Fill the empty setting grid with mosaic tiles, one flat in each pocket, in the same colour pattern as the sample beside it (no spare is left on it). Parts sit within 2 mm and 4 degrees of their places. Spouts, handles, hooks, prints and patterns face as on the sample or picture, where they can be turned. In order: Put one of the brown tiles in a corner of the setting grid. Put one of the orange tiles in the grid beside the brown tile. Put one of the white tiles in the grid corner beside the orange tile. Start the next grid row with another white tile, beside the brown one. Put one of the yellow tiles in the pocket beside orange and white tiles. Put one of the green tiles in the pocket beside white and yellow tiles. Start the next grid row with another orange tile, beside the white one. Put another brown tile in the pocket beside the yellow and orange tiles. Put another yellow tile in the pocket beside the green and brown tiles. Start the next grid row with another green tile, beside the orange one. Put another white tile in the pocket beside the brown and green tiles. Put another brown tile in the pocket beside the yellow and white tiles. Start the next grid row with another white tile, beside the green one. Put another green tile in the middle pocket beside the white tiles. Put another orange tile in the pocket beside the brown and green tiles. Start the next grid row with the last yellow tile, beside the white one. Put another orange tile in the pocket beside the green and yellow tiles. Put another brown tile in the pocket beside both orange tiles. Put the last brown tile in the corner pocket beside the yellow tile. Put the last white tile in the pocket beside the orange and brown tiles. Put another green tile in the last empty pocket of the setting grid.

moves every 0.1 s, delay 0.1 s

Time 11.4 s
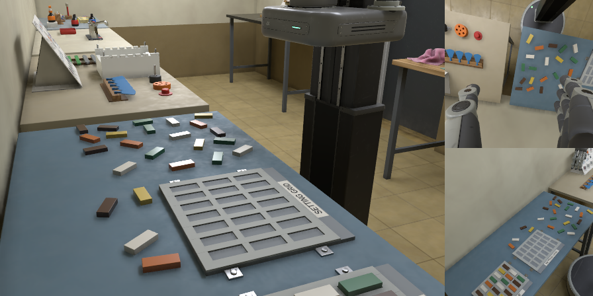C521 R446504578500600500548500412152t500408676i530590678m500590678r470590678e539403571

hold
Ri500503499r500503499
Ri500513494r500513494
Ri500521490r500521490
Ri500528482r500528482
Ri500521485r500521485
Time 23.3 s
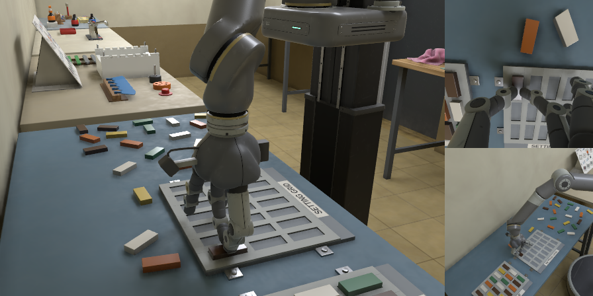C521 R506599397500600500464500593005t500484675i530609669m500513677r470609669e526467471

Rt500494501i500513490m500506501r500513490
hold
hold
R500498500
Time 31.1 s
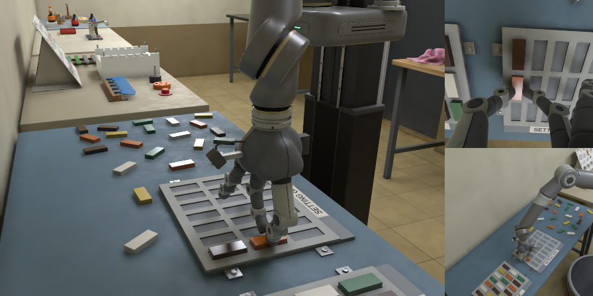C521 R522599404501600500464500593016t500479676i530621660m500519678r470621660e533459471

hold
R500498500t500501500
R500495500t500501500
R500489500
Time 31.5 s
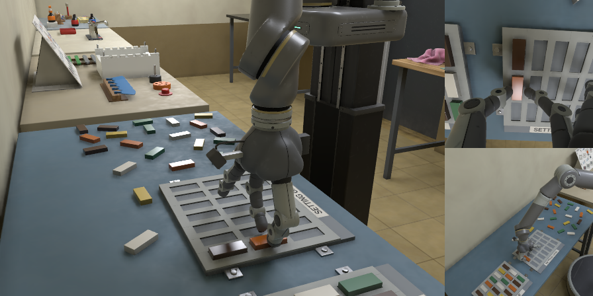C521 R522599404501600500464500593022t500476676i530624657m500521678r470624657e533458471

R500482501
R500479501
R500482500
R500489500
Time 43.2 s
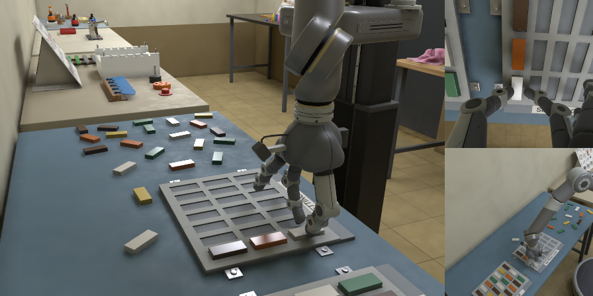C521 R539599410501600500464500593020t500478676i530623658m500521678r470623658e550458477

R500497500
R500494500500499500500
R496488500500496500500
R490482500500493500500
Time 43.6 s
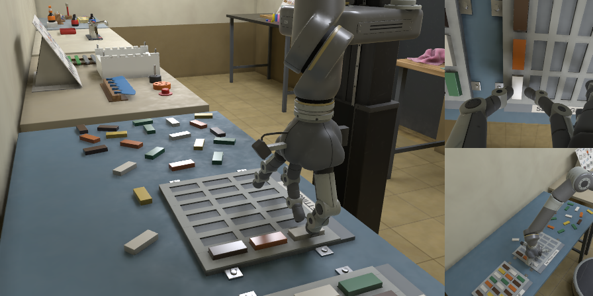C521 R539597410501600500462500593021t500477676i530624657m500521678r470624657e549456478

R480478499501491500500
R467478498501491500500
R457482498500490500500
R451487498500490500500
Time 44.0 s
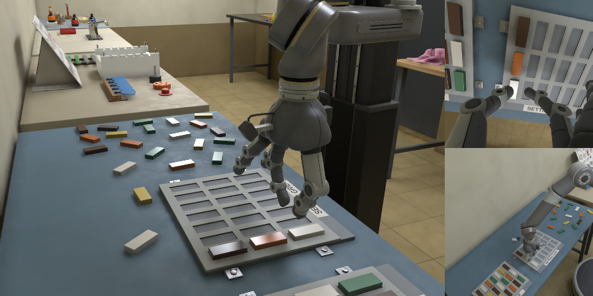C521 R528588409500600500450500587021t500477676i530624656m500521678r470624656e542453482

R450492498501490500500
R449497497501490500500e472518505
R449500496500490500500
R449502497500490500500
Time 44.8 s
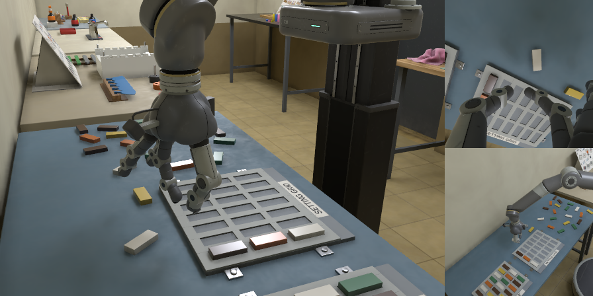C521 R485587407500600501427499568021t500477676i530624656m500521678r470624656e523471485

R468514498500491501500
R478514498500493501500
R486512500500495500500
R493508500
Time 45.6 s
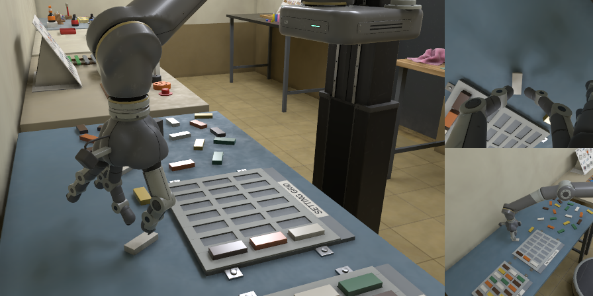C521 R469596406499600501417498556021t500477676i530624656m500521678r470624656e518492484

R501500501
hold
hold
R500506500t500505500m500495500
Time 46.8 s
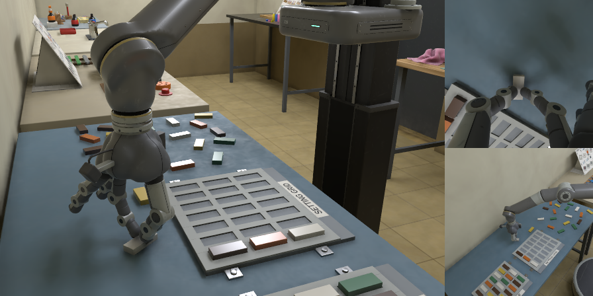C521 R469601406499600501417498556002t500487676i530625656m500512679r470624656e518496484

R500501500t500502499i500499501m500495498r500499501
Rt500504497i500497503m500491495r500497503
Rt500506496i500494505m500487494r500494505
R500499500i500492506r500492506
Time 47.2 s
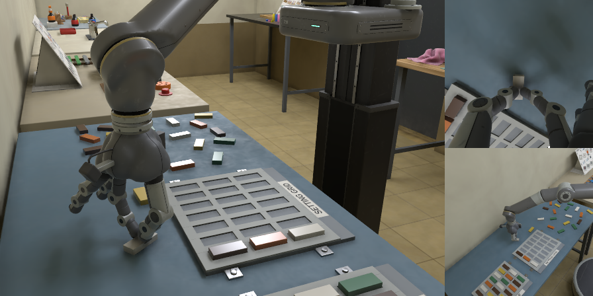C521 R469601406499600501417498556001t500488676i530623658m500512678r470623658e518496484

R500496500i500492506r500492506
R502490500501503500500i500492506r500492506
R505484501501506500500i500492505r500492505
R514480500501510501500i500492505r500492505
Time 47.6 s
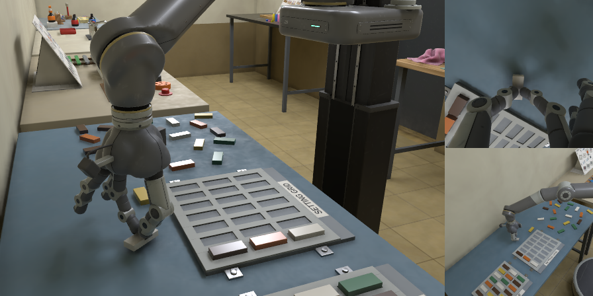C521 R470597406499600502420498560001t500487676i530613666m500512678r470612666e519492484

R522477500502514501500i500492505r500492505
R529480500502515500500
R534486501502516500500i500494504r500494504
R535492501503517500500i500494504r500494504e514478497
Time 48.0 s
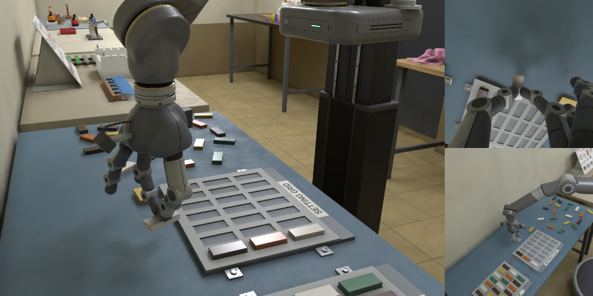C521 R480590406498600504433496574001t500487676i530605670m500512678r470605670e523481483

R536496500503517500500i500493504r500493504
R535502500503516500500i500493504r500493504
R533508501502514500500i500494503r500494503
R524511501501511500500
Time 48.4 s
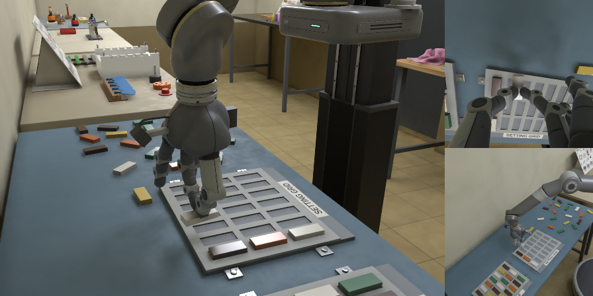C521 R496589406499600508455493589001t500487676i530598675m500512678r470598675e530472480

R514512500501507500500
R507510500501504499500
R502507500
hold
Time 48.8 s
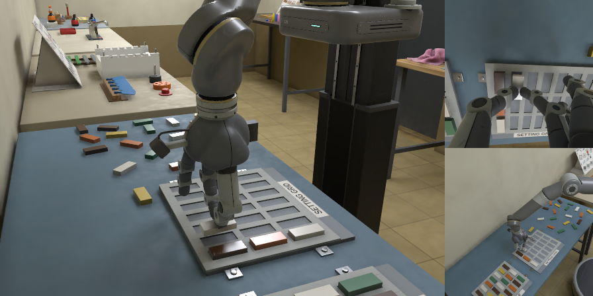C521 R502594406501600509464492593001t500487676i530595676m500512678r470595676e533473478

R500501501
hold
hold
hold
R501505500
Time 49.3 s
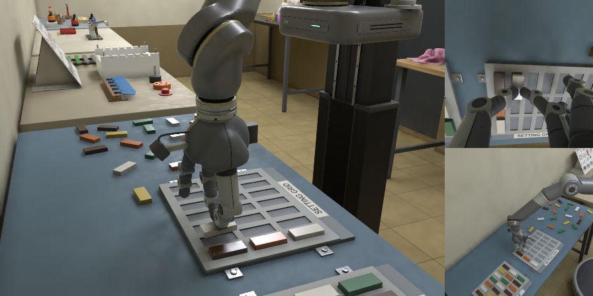C521 R502595406501600509463492593001t500487676i530595676m500512678r470595676e533474478

R502509500
R501509500
R500505499
R499502499
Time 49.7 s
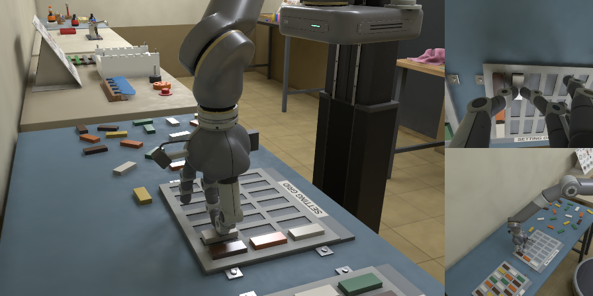C521 R503598406501600509463491593001t500487676i530595676m500512678r470595676e533476478

R499501498498500500500
R499502500496500500500
R500502503494500500500
R501501503494500500500
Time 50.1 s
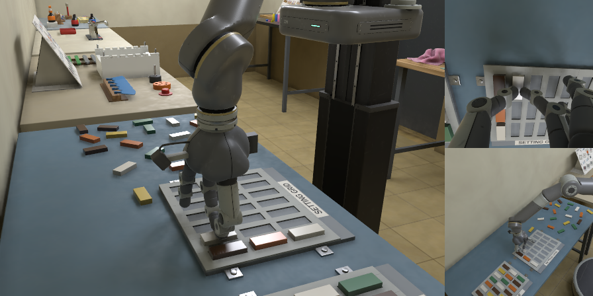C521 R502599406501600504463497593001t500487676i530595676m500512678r470595676e532474479

R501501502496500500500
R501501501498500500500
hold
hold
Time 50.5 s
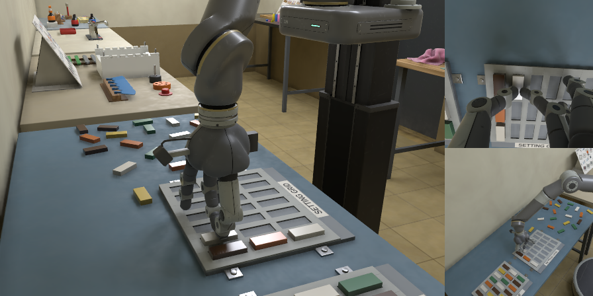C521 R502599407501600500463500593001t500487676i530595676m500512678r470595676e531471480

Rt500507497m500488495
Rt500503498i500507497m500493497r500507497
R500500501t500495500i500517491m500502499r500517491
Rt500490500i500522487m500509500r500522487
R500500500t500490501i500518488m500511501r500518488
Rt500490501i500513490m500509501r500513490
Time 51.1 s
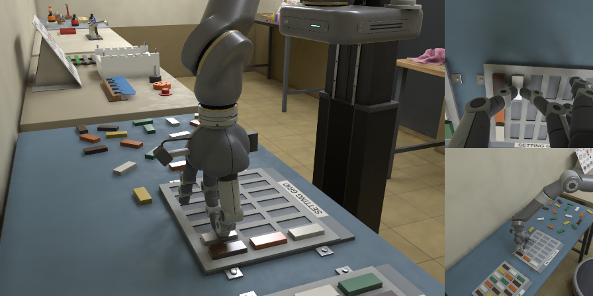C521 R503599407501600500463500593005t500484675i530609669m500513677r470609669e531471480

Rt500495500i500509492r500509492
Rt500498500m500501500
hold
R499497500t500501500
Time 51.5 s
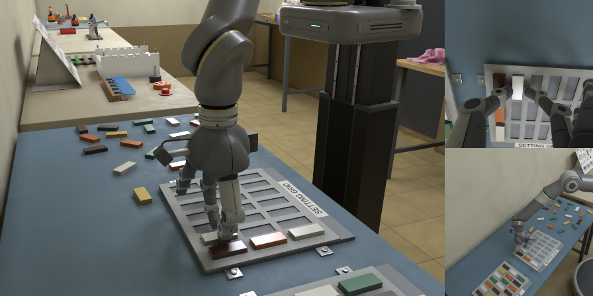C521 R503599407501600500463500593022t500476676i530623658m500521678r470623658e531471480

R499493501500498500500
R497486503500494500500
R495482506500490500500
R492482509500486500500
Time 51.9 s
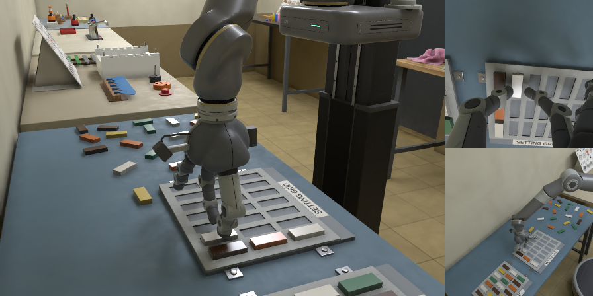C521 R501595407501600500458500591022t500477676i530624657m500521678r470624657e530466482

R489484511500483500500
R487487513500483500500
R486490514500483500500
R485493515501482500500
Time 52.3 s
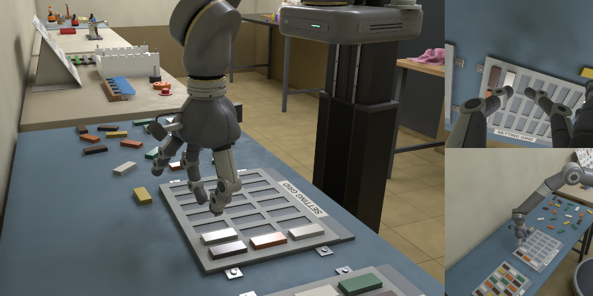C521 R497589412500600500439500579021t500477676i530624657m500521678r470624657e527461486

R485494515501482500500
R484496515500483500500
R484496515500483500500e485495514
R484497516501483500500
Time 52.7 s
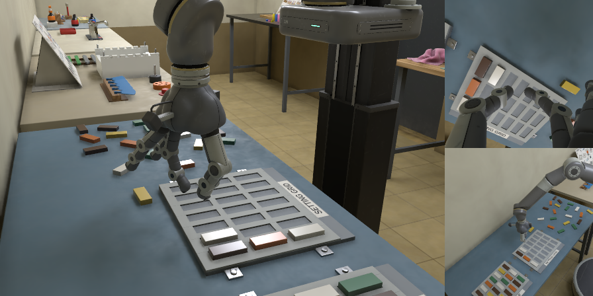C521 R490587418500600500419500559021t500477676i530624657m500521678r470624657e522458491

R484498516500483500500
R485500516500483500500
R485500516500483500500
R484501516500483500500
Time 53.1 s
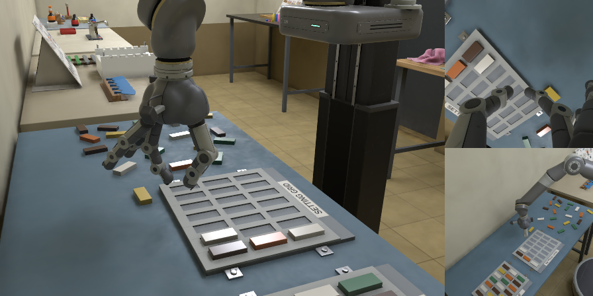C521 R483586426499600500406499535021t500477676i530624657m500521678r470624657e516456497

R484502516500482500500
R484502516500482500500
R484503516500483501500
R485504515500483500500
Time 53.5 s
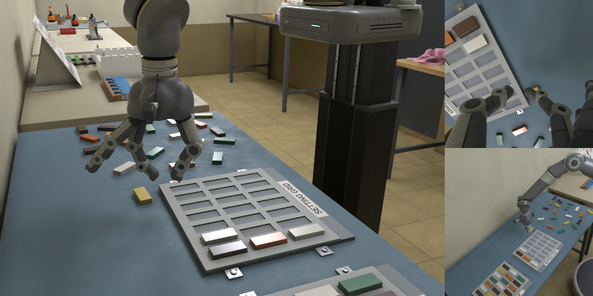C521 R476586433499600500400499508021t500477676i530624657m500521678r470624657e510456502

R485505515500483500500
R484506516500483500500
R485507515500483500500
R485508514500484501500
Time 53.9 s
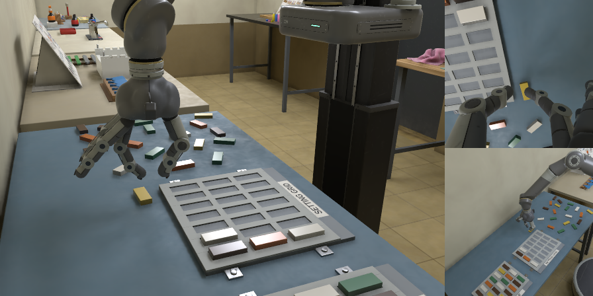C521 R469589439499600500402499481021t500477676i530624657m500521678r470624657e505457508

R486509514500485501500
R489511512500489500500
R492511508500493500500e491510506
R496509504500496500500
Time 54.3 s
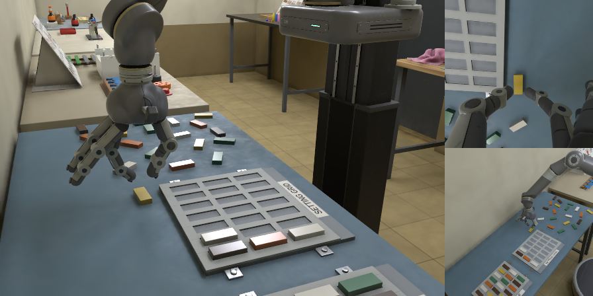C521 R463594446498600499409498459021t500477676i530624657m500521678r470624657e500461512

R498505502
R500503501
R500502500500500500500
hold
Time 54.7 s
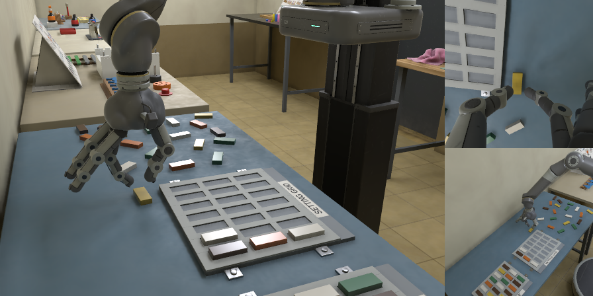C521 R462596446498600499410498457021t500477676i530624657m500521678r470624657e499462513

hold
hold
R501506500t500505500m500495500
R500512499
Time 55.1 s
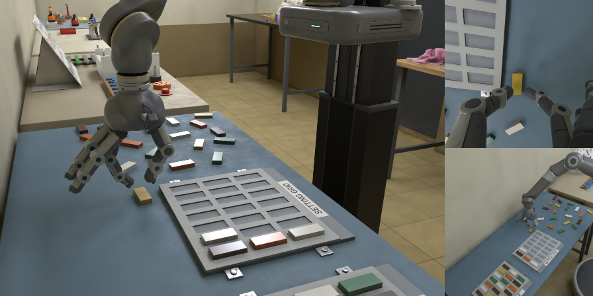C521 R462597446498600499410498456020t500477676i530624657m500521678r470624657e499463512

R500513499t500505500m500495500
R500509500t500505500m500495500
R500505501t500505500m500495500
Rt500505500m500495500
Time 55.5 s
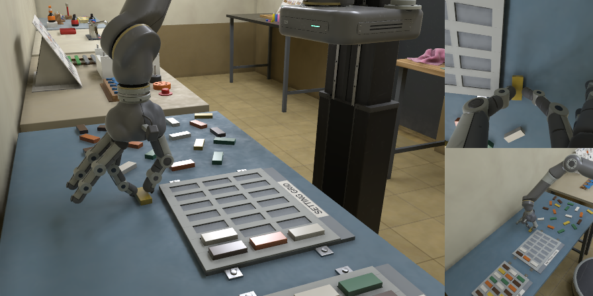C521 R462601446499600500410499456008t500483676i530624657m500515678r470624657e498466511

R500500500t500505500m500495500
Rt500505500m500495500
Rt500505500m500499500
R500501500t500501500m500497499
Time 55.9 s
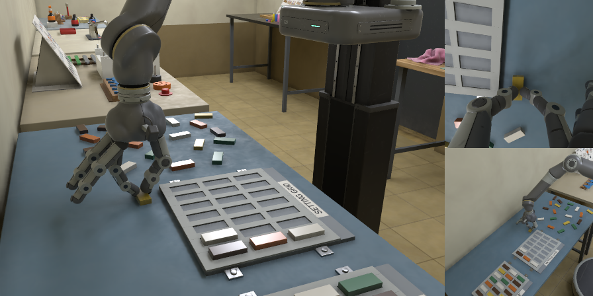C521 R462601446498600499410498456001t500487676i530624657m500512679r470624657e498466511

Rt500503498i500498502m500493497r500498502
Rt500505497i500494505m500488495r500494505
R500499500t500507496i500493506m500487494r500493506
R501497500t500507497i500492506r500492506
R502492498500503500500i500492506r500492506
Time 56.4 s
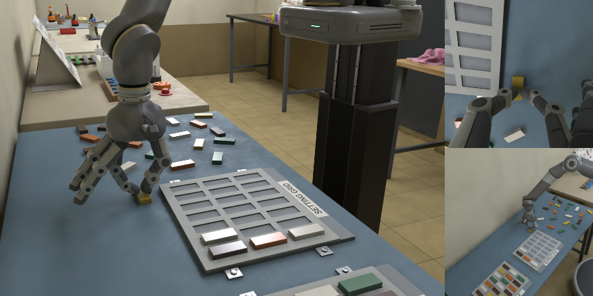C521 R462601446498600499410498456001t500487676i530619662m500511679r470619662e498466511

R505487497500506500500i500492506r500492506
R511484494500510501500i500492505r500492505
R516483491500514501500i500492505r500492505
R519485489500517501500i500492505r500492505
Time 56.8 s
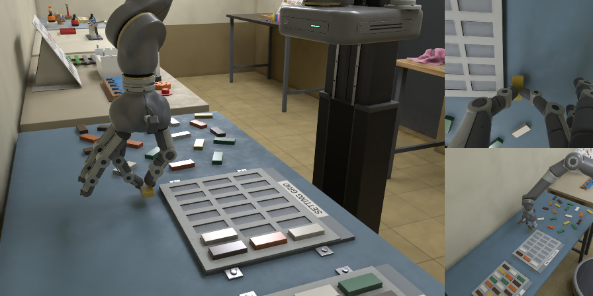C521 R466595444498600499405497468001t500487676i530609668m500511678r470609668e501461510

R520488489501518501500i500492505r500492505
R521490487501518500500i500492505r500492505
R521492487501518500500i500492504r500492504
R522494487501518501500
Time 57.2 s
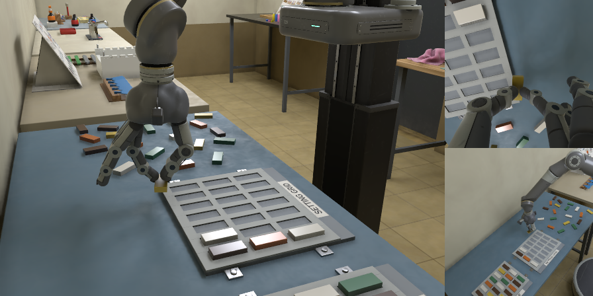C521 R475590439497600501400497495001t500487676i530600674m500511678r470600674e508455505

R522495487501518501500e515495488
R523495487500518501500i500497501r500497501
R522496487500518501500
R522497487501519500500
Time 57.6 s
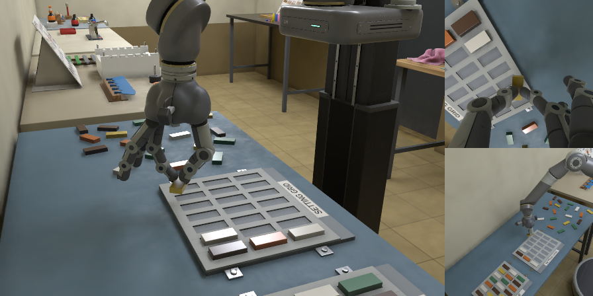C521 R485588433496600503403495523001t500487676i530595676m500511678r470595676e515453499

R522498486501519500500
R522498487501518501500
R523499487501518501500
R523499487500518500500
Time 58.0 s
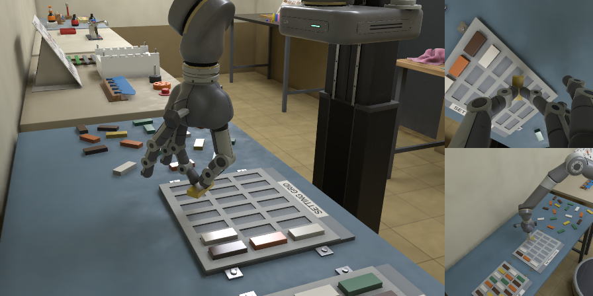C521 R495587427496600506414494550001t500487676i530594676m500511678r470594676e523453493

R523501487500518500500
R522501487501518500500
R523502487501518500500
R522504487501518501500
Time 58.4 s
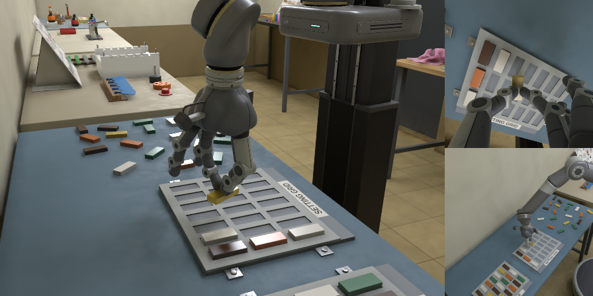C521 R506588421498600507434493575001t500487676i530594676m500511678r470594676e532454486

R521505487501518500500
R521506487500517500500
R520508488500515500500e509510491
R517510491500511500500
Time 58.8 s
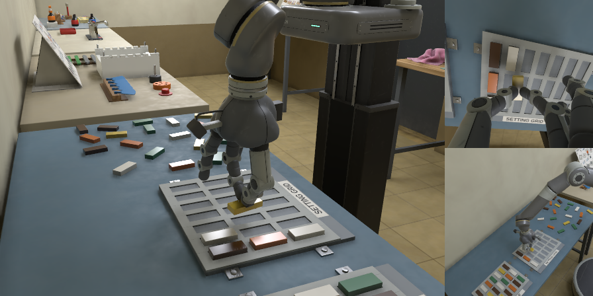C521 R515590415500600509454492588001t500487676i530594676m500511678r470594676e537457482

R511511494500507500500
R506509497500504500500
R502506499500502500500
R500502499
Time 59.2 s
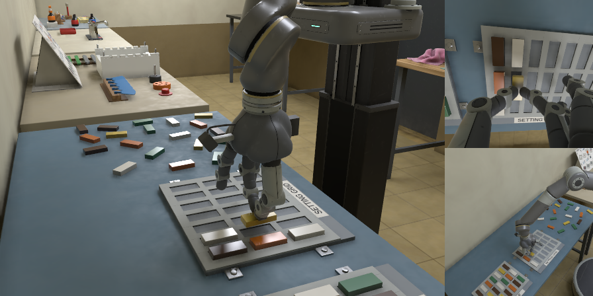C521 R519594413501600509464492593001t500487676i530594676m500511678r470594676e540462479

hold
hold
R500505500
R499509499
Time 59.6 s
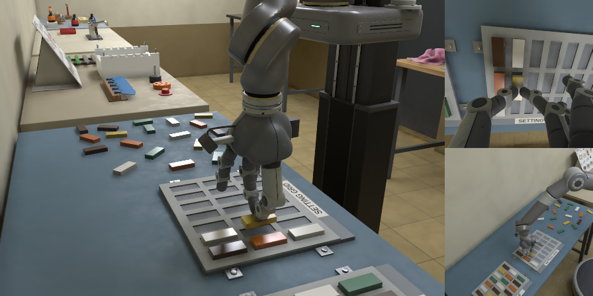C521 R519595413501600509463492593001t500487676i530594676m500511678r470594676e540463479

R499509499
R499505499
R499502499
R499502499499500500500
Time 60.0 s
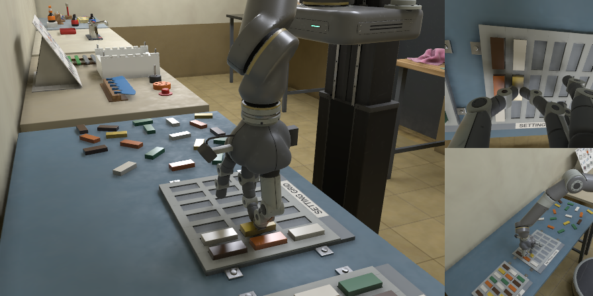C521 R519598412501600509463492593001t500487676i530594676m500511678r470594676e540465478

R500502501496500500500
R500502503494500500500
R500501503494500500500
R501501502495500500500
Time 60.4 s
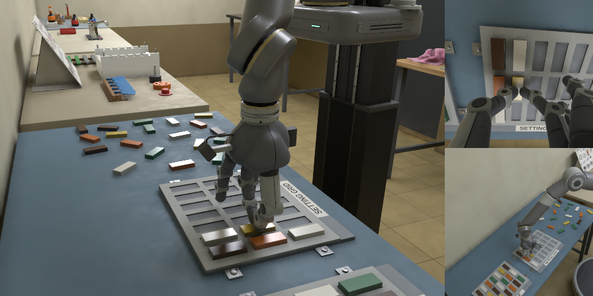C521 R518599413501600503464497593001t500487676i530594676m500511678r470594676e539463479

R501501501
hold
hold
Rt500506497i500503499m500490495r500503499
Rt500500499i500514493m500498498r500514493
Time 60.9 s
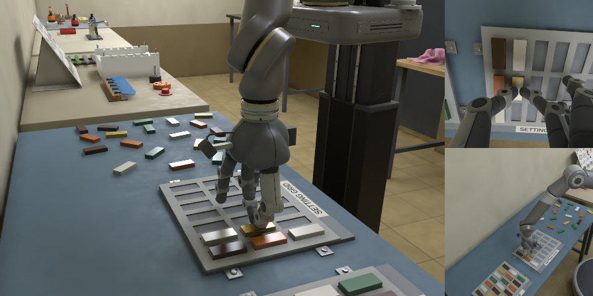C521 R519599413501600500464501593001t500487676i530594676m500511678r470594676e538461481

R500500501t500493500i500520489m500507500r500520489
Rt500490500i500522487m500510500r500522487
Rt500489501i500517488m500511501r500517488
Rt500492500i500512490m500506500r500512490
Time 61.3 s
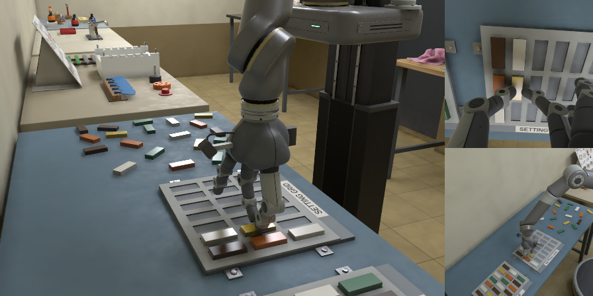C521 R519599413501600500464500593016t500479676i530618663m500519678r470618663e538460481

Rt500497500i500507494r500507494
hold
R500498500t500501500
R499494500500499500500
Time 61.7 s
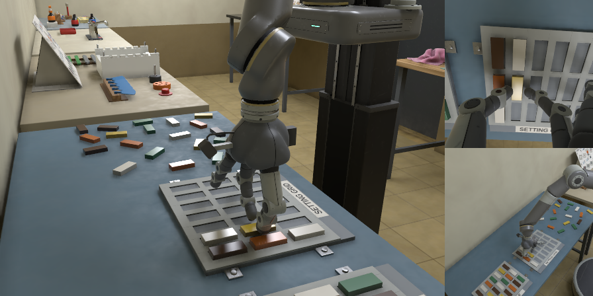C521 R519599413501600500464500593022t500476676i530624657m500521678r470624657e538460481

R499488504500496500500
R498482511500492500500
R495478522500488500500
R492477534501484500500
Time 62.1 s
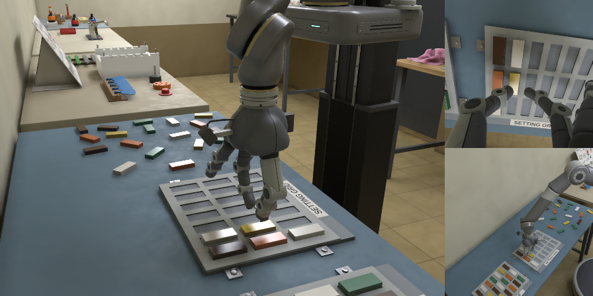C521 R517592418500600500453500588021t500477676i530625657m500521678r470625657e536452485

R491481543501482500500
R490486548501482500500e484471530
R489491551501482500500
R488494552501482500500
